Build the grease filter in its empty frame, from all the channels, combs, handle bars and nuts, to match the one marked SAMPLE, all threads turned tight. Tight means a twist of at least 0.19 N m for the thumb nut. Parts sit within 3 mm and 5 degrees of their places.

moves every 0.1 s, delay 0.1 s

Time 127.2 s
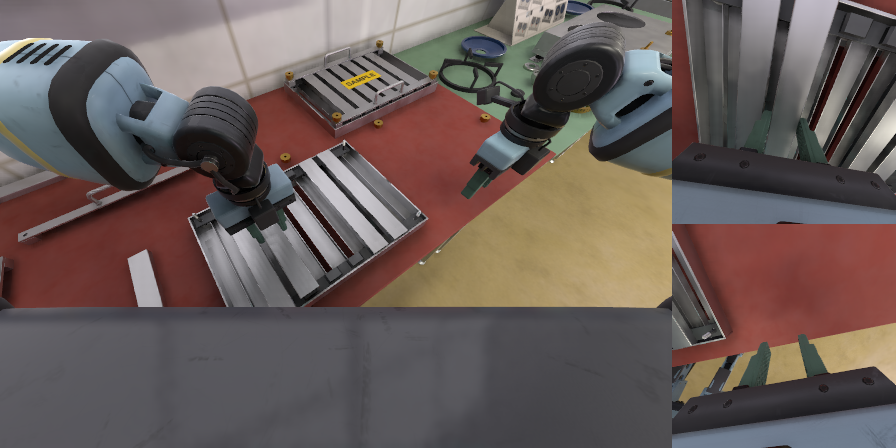C560 R573588319501600500581499558040e631544270 L473594299500600500582500557035e398525289 E500560

hold
hold
L500500501501500501500
L500501501503500501500e504496501
L500503501503500502500e503494501
L500504500503500502500e504497502
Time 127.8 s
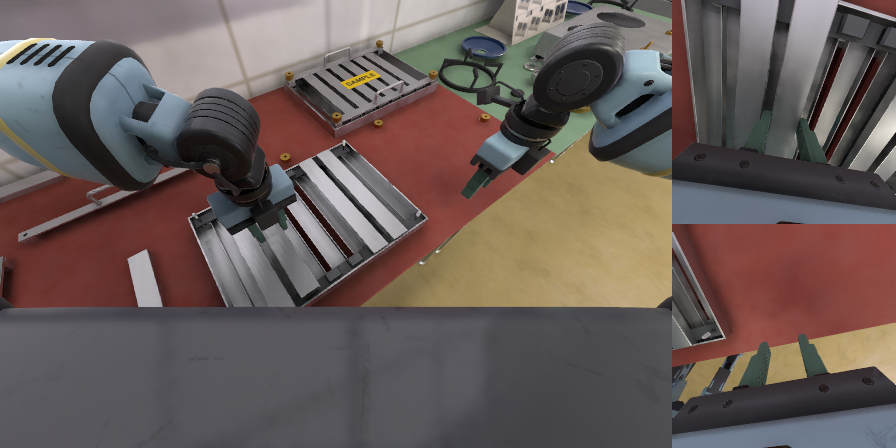C560 R573588320501600500581499558040e631544270 L473595299499600502582500557035e398525290 E500560

L501504497
L503501496
L502503496499500500500
L501502499499500499500
L500503500498500499500
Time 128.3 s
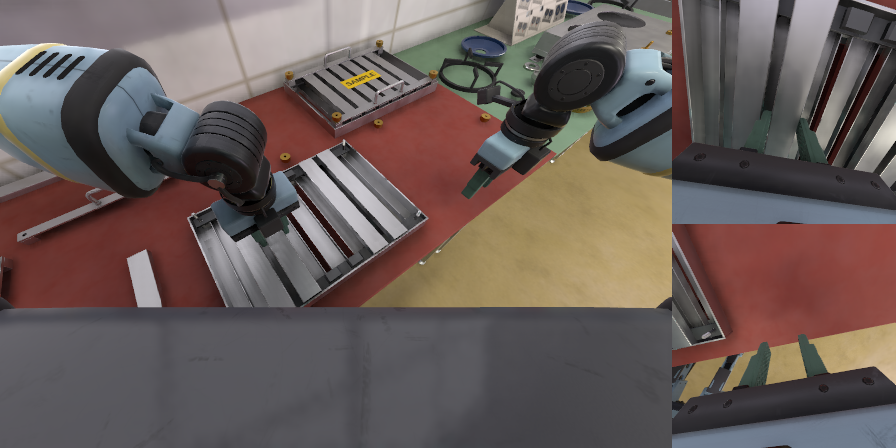C560 R573588319501600500581499558040e631544270 L474596298497600504582500557035e400524290 E500560

L500503500498500499500
L500503500498500499500
L500503501499500499510
L500502501500500499504
hold
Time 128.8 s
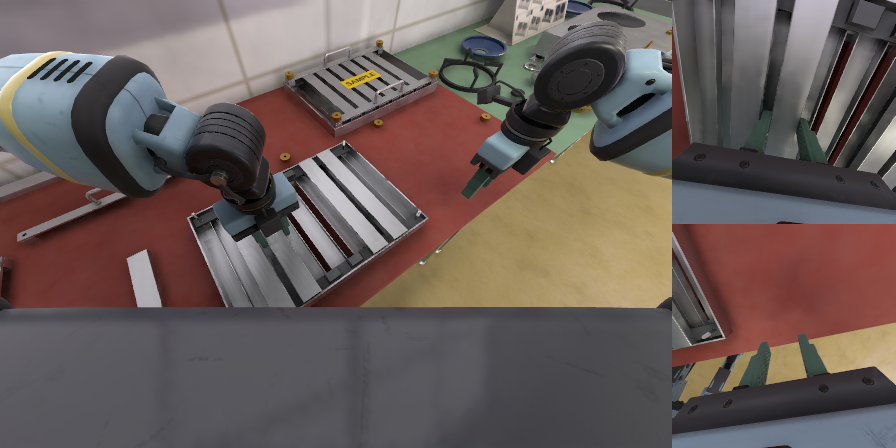C560 R573588319501600500581499558040e631544270 L474598298500600501583500557038e399526290 E500560

hold
L500498500
L500491500
L498482500
L489475503499503501500
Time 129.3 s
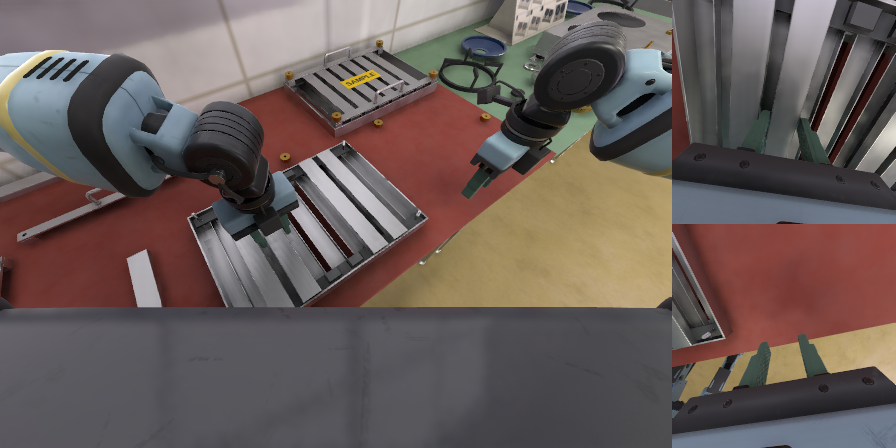C560 R573588319501600500581499558040e631544270 L474596298500600501582499557039e399525290 E500560

L477473506498507503500
L463482510497512504500
L453493512497515505500e473500479
L449499514497516506500e473501478
L448499515498516507503e477501479
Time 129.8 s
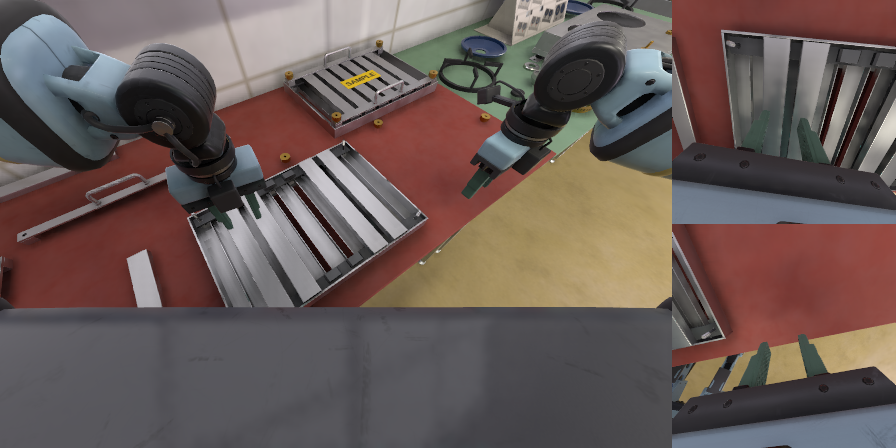C560 R573588319501600500581499558040e631544270 L456586303494600498592507540039e385522280 E500560

L448500515498516507500
L449499515499516507500
L448500514499516507500
L448499515499516507500
L449499516500517507500e484503479
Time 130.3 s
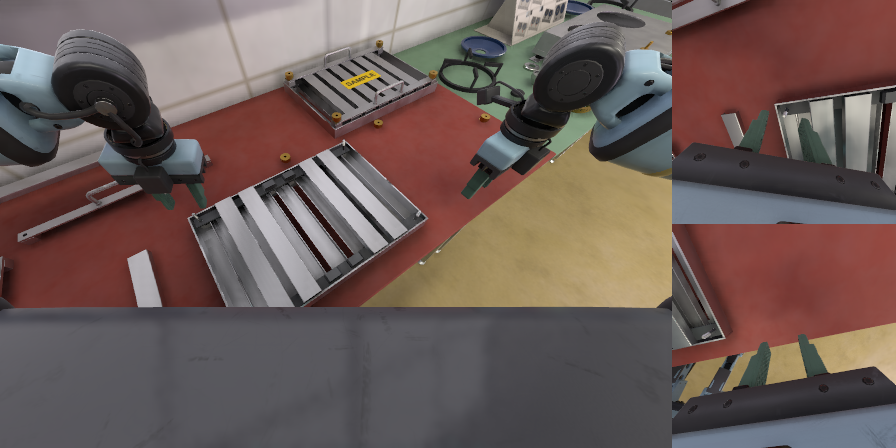C560 R573588319501600500581499558040e631544270 L431586310482598498597518514042e376524270 E500560

L449499516500517507500e486503480
L449499516501516507500e486505479
L448499516501516507500e487505479
L448498517501517507500e487505478
L449498517502517507500e489506480
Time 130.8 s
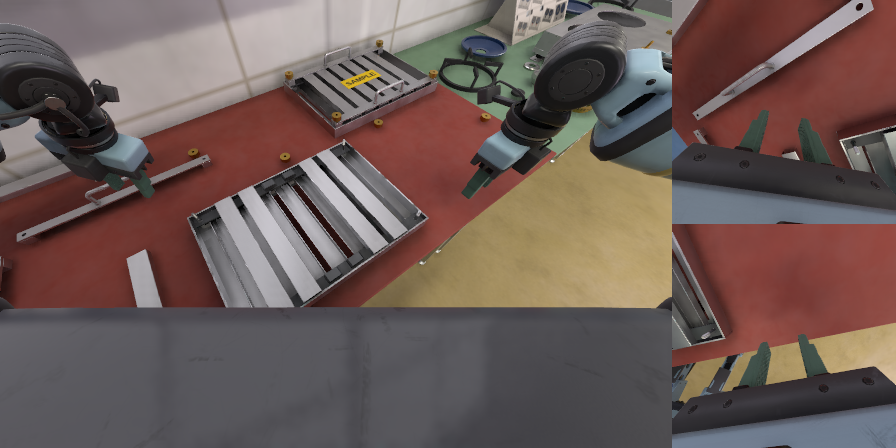C560 R573587319501600500581499558040e631544270 L400585320469595506593531481042e366527256 E500560

L450498517503516507500e490505480
L450499517503516507500
L450499517503516507500
L449498517503517506500
L450498517504517506500
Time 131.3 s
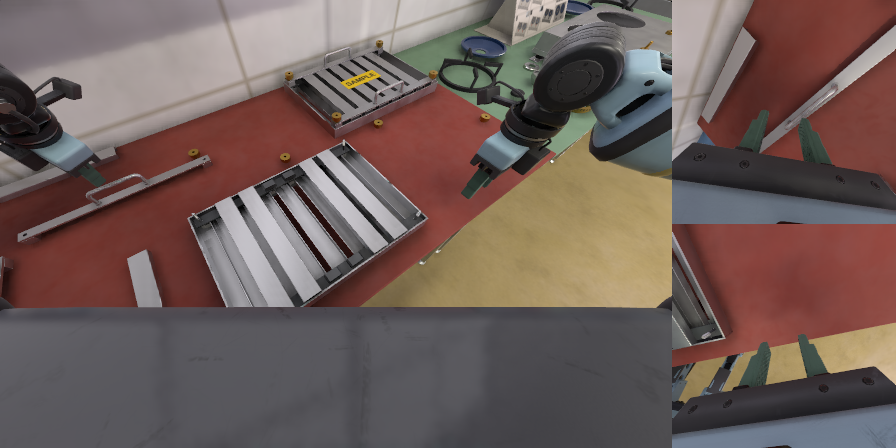C560 R573588319501600500581499558040e631544270 L373585329462590521579543457042e361531246 E500560

L450499518504516506503
L451499518504516506500
L451498518505517505500
L453498517505516504500
L457498516505514504500
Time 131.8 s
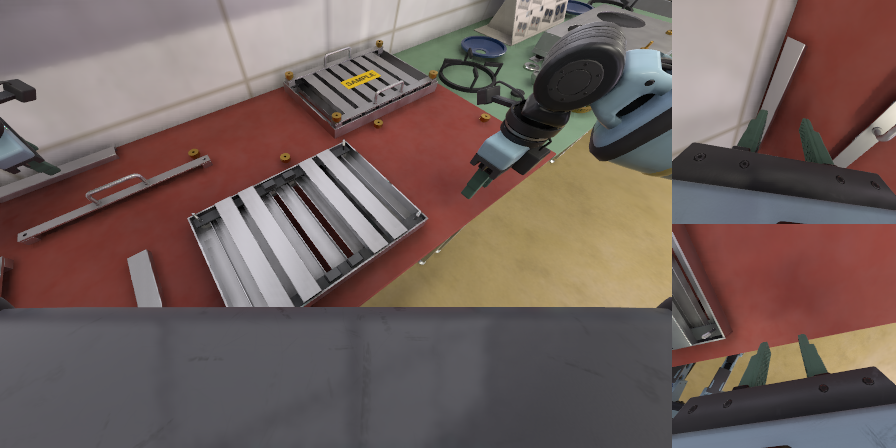C560 R573588319501600500581499558040e631544270 L348584337462585537560553440045e359534240 E500560

L467498513504511503500
L478499509503508502500
L490498505
hold
L501500501501500500500
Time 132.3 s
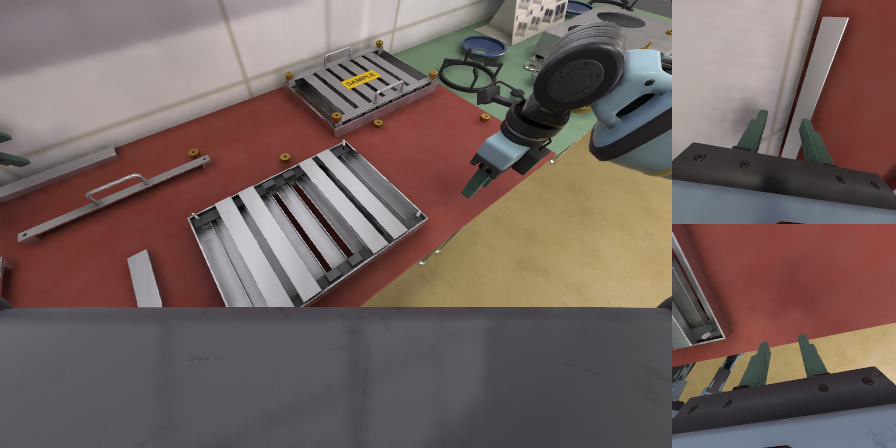C560 R573588319501600500581499558040e631544270 L332583343466581548546559433045e359535240 E500560

hold
hold
hold
L500507500498500499500
L500514501495500497500e502496509
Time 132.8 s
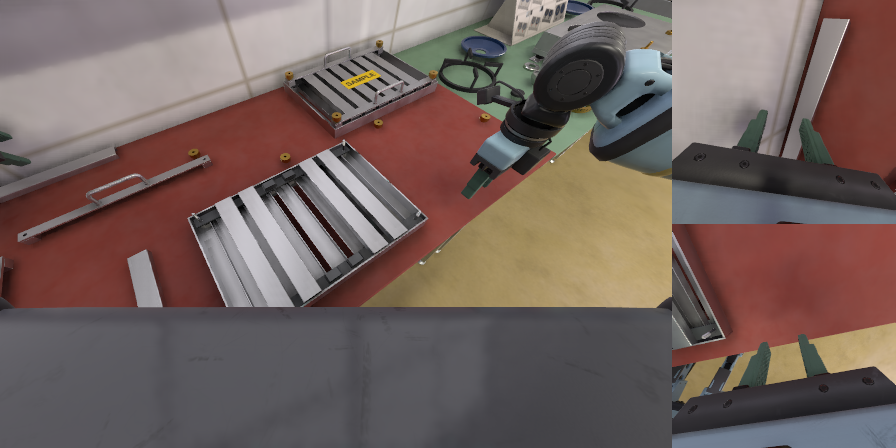C560 R573588319501600500581499558040e631544270 L333583343466581548546559434045e359535240 E500560

L500522502492500494500e504496518
L500525503490500492500e508497524
L499525501488500492500e510499527
L499520500488500492500
L500517499490500493500
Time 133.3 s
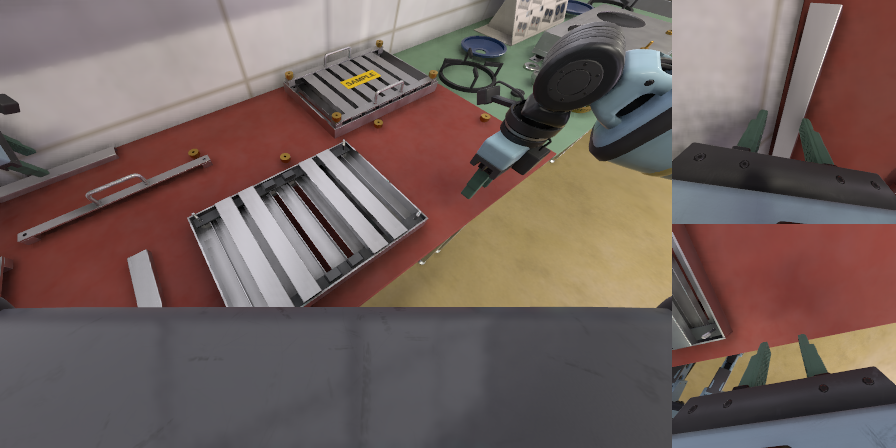C560 R573588319501600500581499558040e631544270 L332594344475590535552543426045e362534250 E500560

L500513500492500494500
L500511500495500496500
L500510500497500498500
L500506500498500499500
hold
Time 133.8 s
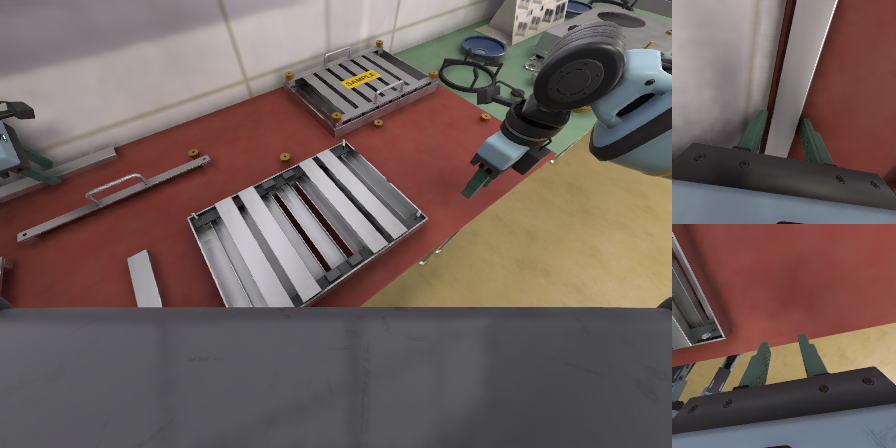C560 R573588319501600500581499558040e631544270 L332602344484596523555528421045e367536260 E500560

L500501500500500500481
hold
hold
hold
L500498500501500501500
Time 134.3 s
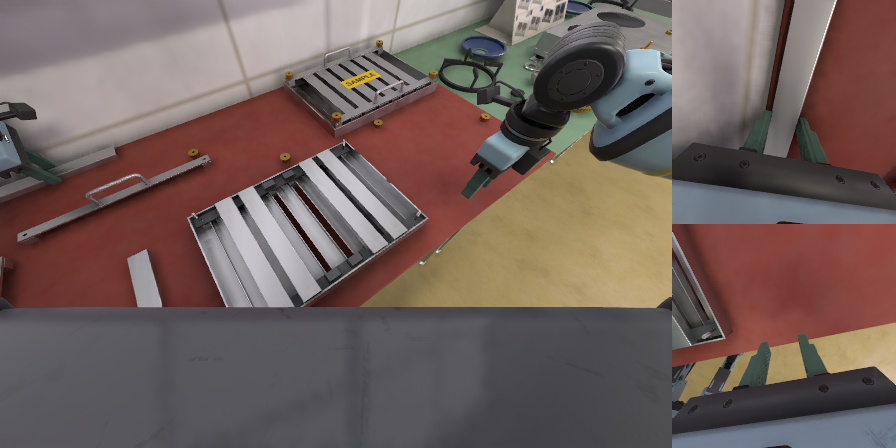C560 R573588319501600500581499558040e631544270 L333602344485596522555527421036e367536260 E500560

L500493500504500503500
L500487500507500505500
L500482500510500507500
L501487500507500505500
L501495500
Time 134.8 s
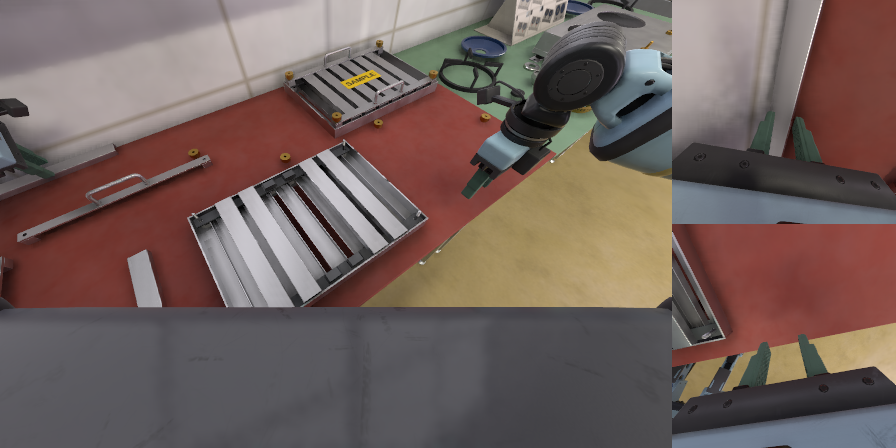C560 R573588319501600500581499558040e631544270 L333596344477592533552540425026e363534251 E500560

hold
hold
hold
L500504499497500498497
L500508499495500496494
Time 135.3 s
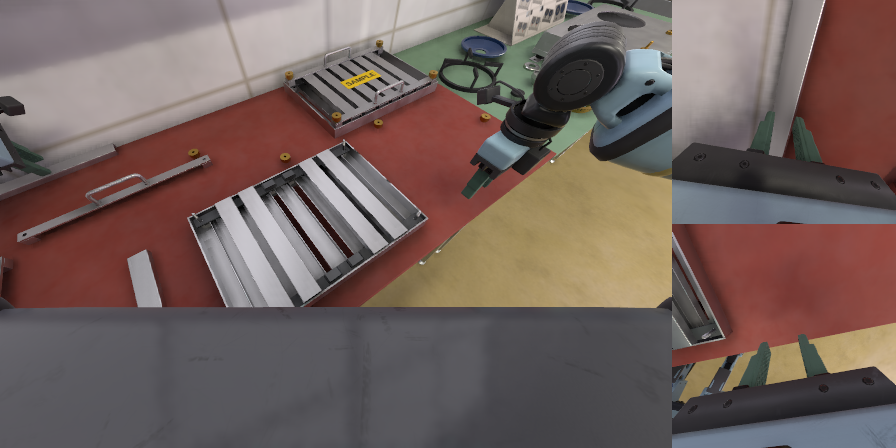C560 R573588319501600500581499558040e631544270 L333596344477592533552540425026e363534252 E500560

L500511500493500495500
L501512500493500495500
L501511500496500497500
L500508499
L500505499
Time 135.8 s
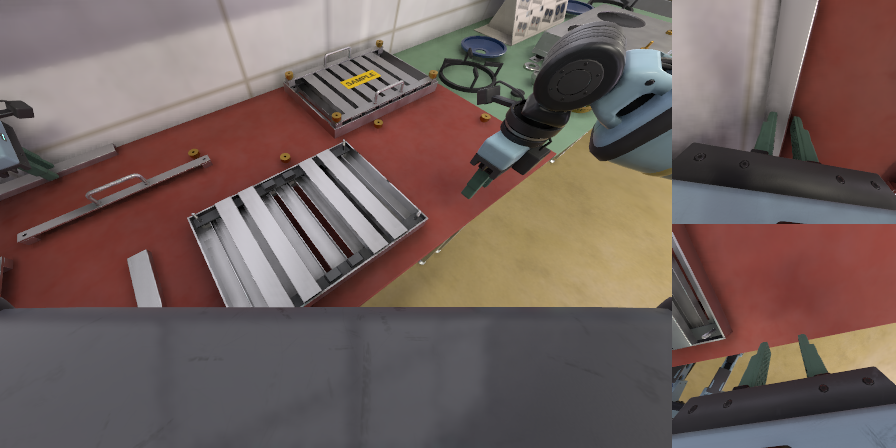C560 R573588319501600500581499558040e631544270 L333601344483596524555529422020e366536258 E500560

L500503500499500500500
hold
hold
L504503494
L508503488
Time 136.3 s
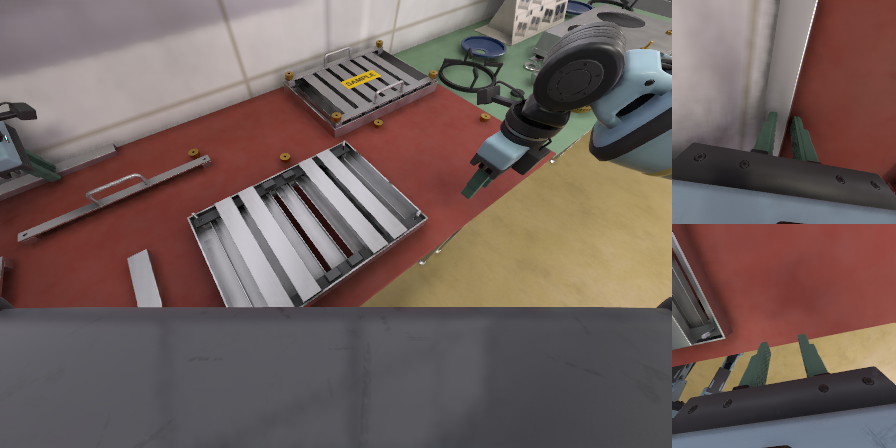C560 R573588319501600500581499558040e631544270 L333602344483596523555529421021e366536259 E500560

L510503485
L511503484
L511503483
L511503483
L510504484
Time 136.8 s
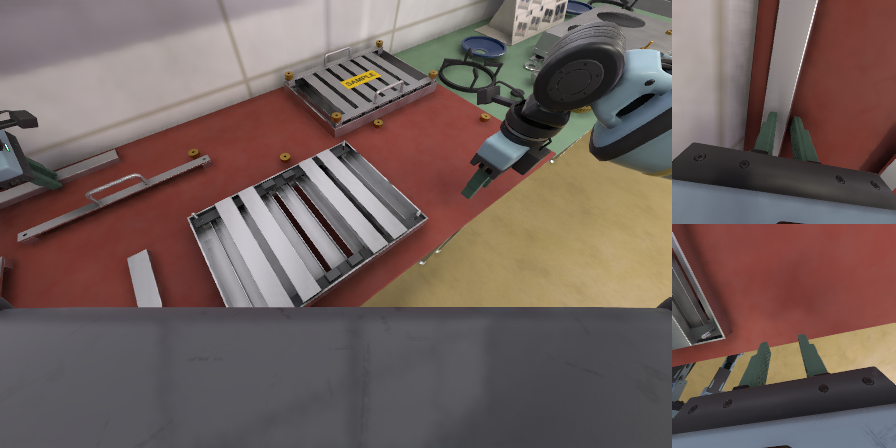C560 R573588319501600500581499558040e631544270 L338601337483596524555529422021e362535249 E500560

L509504486
L505504491499500499500
L501502496
L500495499
L499487500500500500517
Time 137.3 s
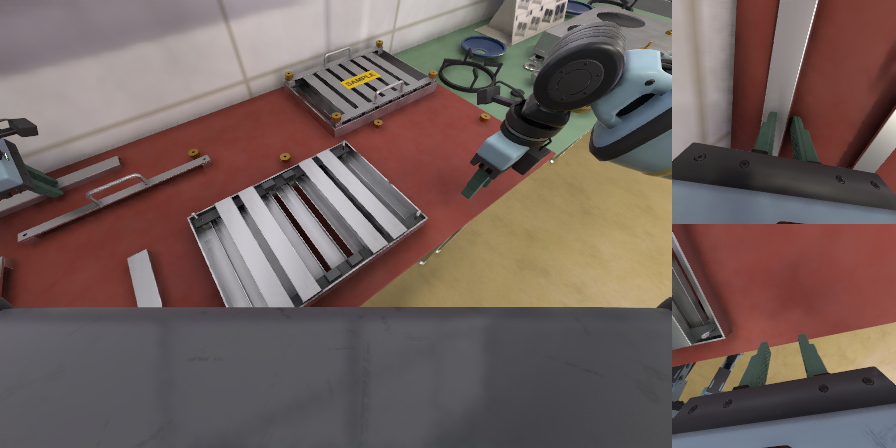C560 R573588319501600500581499558040e631544270 L341601332483596524555529422021e360536243 E500560

L497481504503500501500
L495481507504499502517
L495485507504499503500
L497489506503499502500
L498494503
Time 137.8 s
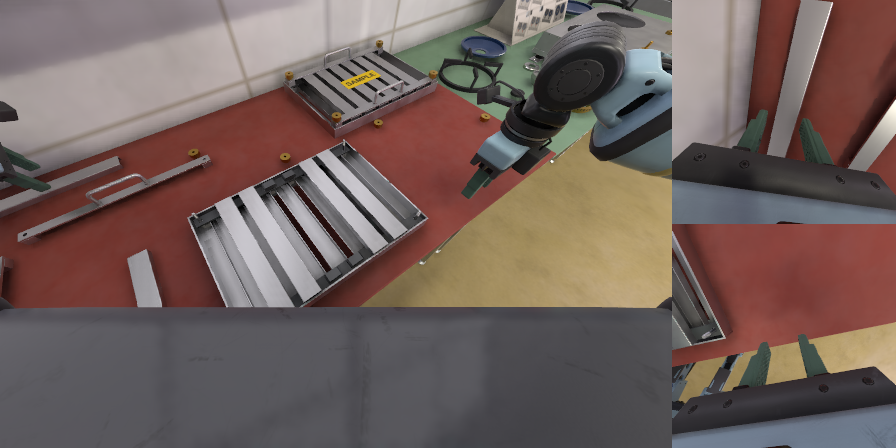C560 R573588319501600500581499558040e631544270 L340593334481594528555534423046e360535242 E500560

hold
hold
hold
hold
L500506500498500499500
L500513499495500498500
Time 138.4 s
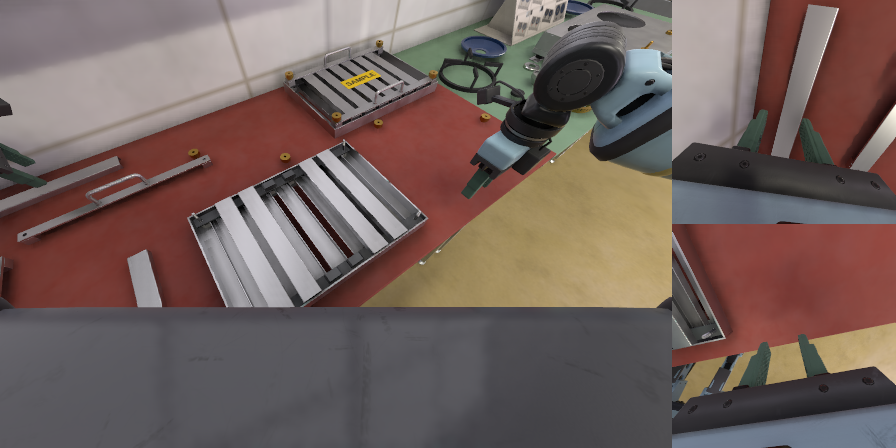C560 R573588319501600500581499558040e631544270 L339592335480594529555535424046e360535242 E500560

L500518500491500495500
L500520500488500492500e510497531
L499517500486500490500
L499512500486500491500
L500509500489500493500
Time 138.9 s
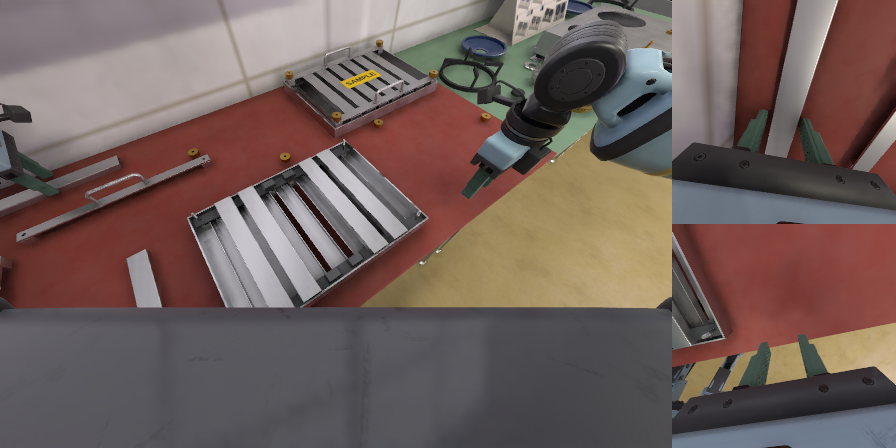C560 R573587319501600500581499558040e631544270 L339601334493599509558511419046e364534254 E500560

L500506500493500495500
L500503500
hold
hold
L500500500500500500481
hold
